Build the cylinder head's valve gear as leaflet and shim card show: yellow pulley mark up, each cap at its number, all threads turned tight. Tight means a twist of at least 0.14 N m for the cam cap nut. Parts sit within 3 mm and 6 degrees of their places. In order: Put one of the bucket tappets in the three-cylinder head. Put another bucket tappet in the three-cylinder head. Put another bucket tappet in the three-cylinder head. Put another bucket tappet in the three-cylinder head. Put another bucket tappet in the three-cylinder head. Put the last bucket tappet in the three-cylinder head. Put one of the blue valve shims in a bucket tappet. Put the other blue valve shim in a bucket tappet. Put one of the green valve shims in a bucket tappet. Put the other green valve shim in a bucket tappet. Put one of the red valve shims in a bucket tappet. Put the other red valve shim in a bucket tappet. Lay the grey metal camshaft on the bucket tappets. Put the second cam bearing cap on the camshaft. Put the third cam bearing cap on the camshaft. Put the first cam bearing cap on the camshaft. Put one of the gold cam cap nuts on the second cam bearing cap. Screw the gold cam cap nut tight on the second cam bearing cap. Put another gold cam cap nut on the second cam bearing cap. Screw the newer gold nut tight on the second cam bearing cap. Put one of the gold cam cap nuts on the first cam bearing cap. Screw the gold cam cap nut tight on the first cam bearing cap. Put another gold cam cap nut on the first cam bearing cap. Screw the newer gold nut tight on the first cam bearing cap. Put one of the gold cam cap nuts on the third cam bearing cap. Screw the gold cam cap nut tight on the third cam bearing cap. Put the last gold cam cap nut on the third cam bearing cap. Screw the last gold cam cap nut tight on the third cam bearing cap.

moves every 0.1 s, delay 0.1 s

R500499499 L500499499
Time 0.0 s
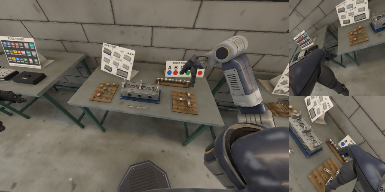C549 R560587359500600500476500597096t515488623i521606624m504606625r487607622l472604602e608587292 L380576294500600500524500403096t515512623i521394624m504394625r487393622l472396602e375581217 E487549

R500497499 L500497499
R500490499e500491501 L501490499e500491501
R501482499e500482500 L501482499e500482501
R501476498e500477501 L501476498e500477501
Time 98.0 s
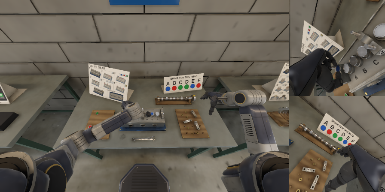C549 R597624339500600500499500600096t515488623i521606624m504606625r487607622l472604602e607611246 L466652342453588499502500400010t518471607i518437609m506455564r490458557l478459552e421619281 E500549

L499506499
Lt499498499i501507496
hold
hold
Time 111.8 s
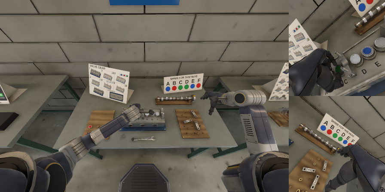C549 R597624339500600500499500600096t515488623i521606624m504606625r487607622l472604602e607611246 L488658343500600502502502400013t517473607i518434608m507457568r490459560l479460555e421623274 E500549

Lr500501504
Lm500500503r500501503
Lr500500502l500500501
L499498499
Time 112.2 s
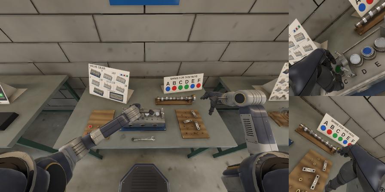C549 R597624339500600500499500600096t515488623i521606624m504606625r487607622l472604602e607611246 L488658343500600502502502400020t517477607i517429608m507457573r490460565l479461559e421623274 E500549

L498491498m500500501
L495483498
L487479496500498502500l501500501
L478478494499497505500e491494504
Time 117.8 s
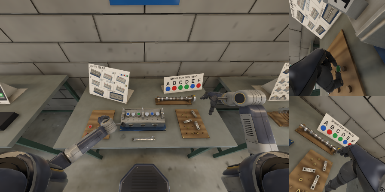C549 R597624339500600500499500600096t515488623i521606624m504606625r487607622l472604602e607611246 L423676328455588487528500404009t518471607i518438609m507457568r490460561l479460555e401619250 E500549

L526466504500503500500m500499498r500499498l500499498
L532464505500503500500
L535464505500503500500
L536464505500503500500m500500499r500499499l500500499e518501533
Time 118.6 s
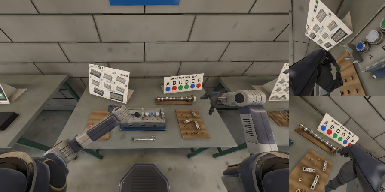C549 R597624339500600500499500600096t515488623i521606624m504606625r487607622l472604602e607611246 L450646333454589491519500402010t518471607i518438609m507456565r490458557l478459552e412619272 E500549

L547484507500505500500e532490536
L549490508500505500500e534490532
L549495508500505500500e536490528
L549499508500505499500e536490523
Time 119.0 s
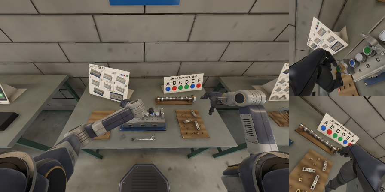C549 R597624339500600500499500600096t515488623i521606624m504606625r487607622l472604602e607611246 L470639337454588494513500401010t518471607i518438609m507456565r490458557l478459552e426615288 E500549

L548502507501505499500e535490518
L544503507501505499500
L537506506500504499500
L528511504500503499500
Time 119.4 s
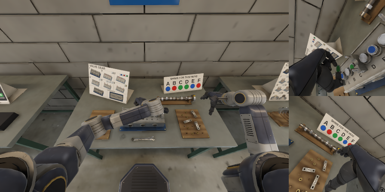C549 R597624339500600500499500600096t515488623i521606624m504606625r487607622l472604602e607611246 L491639341453588498505500400010t518471607i518438609m507456565r490458557l478459552e442610297 E500549

L519518503
L511525502
L505526500501501500500
L501522499
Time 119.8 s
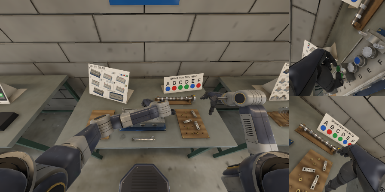C549 R596624339500600500499500600096t515488623i521606624m504606625r487607622l472604602e607611246 L501647343454589498503500400010t518471607i518438609m507456565r490458557l478459552e450611297 E500549

L500515499t500497498
L499506499t500498498i501505497m500500501r500500501l501500501
Lm500500502r500500502l501501502
L499499499500500499500
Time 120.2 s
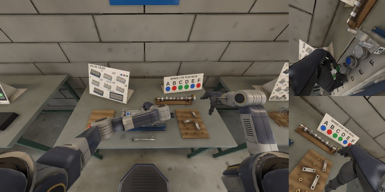C549 R596624339500600500499500600096t515488623i521606624m504606625r487607622l472604602e607611246 L502654343453588499502500400010t518471607i518438609m507456565r490458558l478459552e450613295 E500549

Lm500500502
L499501499
L499504499501501499500
L499506498502502498500e495501499
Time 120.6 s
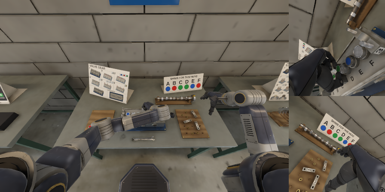C549 R597624339500600500499500600096t515488623i521606624m504606625r487607622l472604602e607611246 L502654343454589499502500400010t518471607i518438609m507456567r490458559l479460554e450613295 E500549

L499506499
L499504500
L499502499
hold
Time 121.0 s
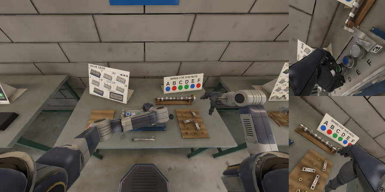C549 R597624339500600500499500600096t515488623i521606624m504606625r487607622l472604602e607611246 L502657343456590501500502400010t518471607i518438609m507456568r490458559l479460554e449613294 E500549

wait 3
L498500499
hold
hold
Lt500499499i501504498r500500501
Li500501500r500500501
Lt500501500i500499500r500500499
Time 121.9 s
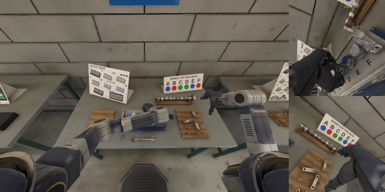C549 R596624339500600500499500600096t515488623i521606624m504606625r487607622l472604602e607611246 L502657343456590501500502400010t518471607i518437609m507456568r490458560l479460554e448614294 E500549

Lt500503500i500498500r500500499
Lt500504501i500496500
Lt499505500i499495500
Lt499505500i498490500m500500503r500500502l500500502
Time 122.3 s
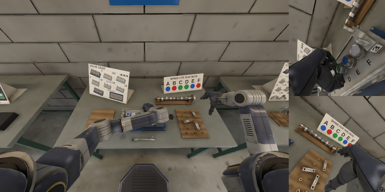C549 R596624339500600500499500600096t515488623i521606624m504606625r487607622l472604602e607611246 L502657343456590501500502400014t518475607i518435608m507456568r490458559l479460554e448614294 E500549

Lt499503499i499493499m500501505r500502504l500502503
Li500497499m500501505r500502505
Lr499502506l500501502
L498498499i500501500m500500502r499500505l500500502
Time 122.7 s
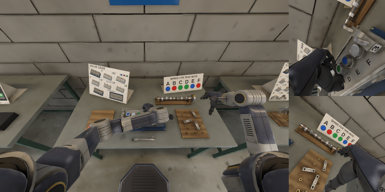C549 R596624339500600500499500600096t515488623i521606624m504606625r487607622l472604602e607611246 L502658343455589502500502400021t517478606i517428608m507457573r491461563l479462557e448614294 E500549

L498490499r499499505
L498481499r500498504
L496472499t500499500r500499502l501499501
L494467498500500499500r500500499
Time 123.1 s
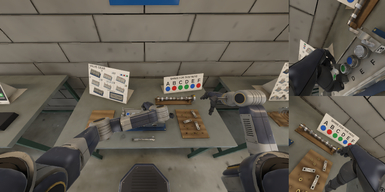C549 R596624339500600500499500600096t515488623i521606624m504606625r487607622l472604602e607611246 L501652343456590502500502400021t517478606i517428608m507457574r490460569l478462559e448613295 E500549

L490471496500501498500
L485478495500501497500r500500498
L478488494500501497500r500500498e478503496
L470495492500501497500e470507490
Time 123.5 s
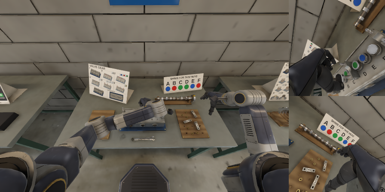C549 R596624339500600500499500600096t515488623i521606624m504606625r487607622l472604602e607611246 L496641341459591502499502400020t517477606i517428608m507457574r490460568l479461559e444612296 E500549

L460499489500503494500e457515476
L453500487501505490500
L452500487501505489500e455523447
L454501488500504491500e465519444
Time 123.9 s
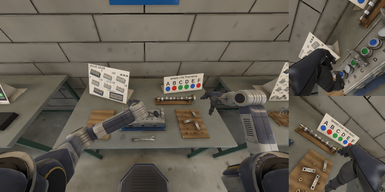C549 R597624339500600500499500600096t515488623i521606624m504606625r487607622l472604602e607611246 L479640337470595505494503400020t517477606i517428608m507457574r490460567l479461559e426618285 E500549

L457502489500503492500e471513445
L460503490501503492500e473506448
L461504491501503493500e466495456
L458506490501503493500e454479460
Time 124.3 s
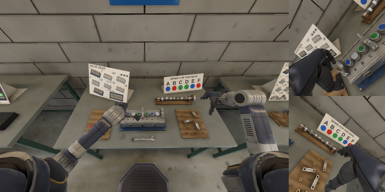C549 R597624339500600500499500600096t515488623i521606624m504606625r487607622l472604602e607611246 L462642333483598508488506401020t517477606i517428608m507457574r490460567l479461559e412624261 E500549

L453509488500503492500e446465457
L450513486499504490500e454461448
L449515486500504490500e467462443
L448516486500504490500e479466446
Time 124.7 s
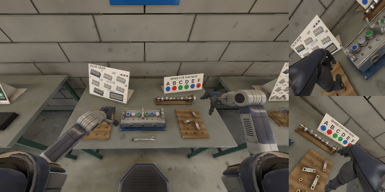C549 R597624339500600500499500600096t515488623i521606624m504606625r487607622l472604602e607611246 L443647327496600509483508402020t517477606i517428608m507457574r490460567l479461559e393611240 E500549

L449518486500504490500
L454517488501504490500
L462514491501503492500
L467511493501502493500e484462498
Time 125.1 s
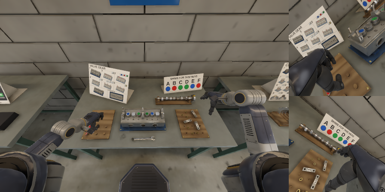C549 R597624340500600500499500600096t515488623i521606624m504606625r487607622l472604602e607611247 L423654322510599509478511403020t517477606i517428608m507457574r490460567l479461559e383594222 E500549

L468511492500502493500e493479496
L466512491500503494500
L467512491501503493500e508511489
L465513490501504492500e505509496
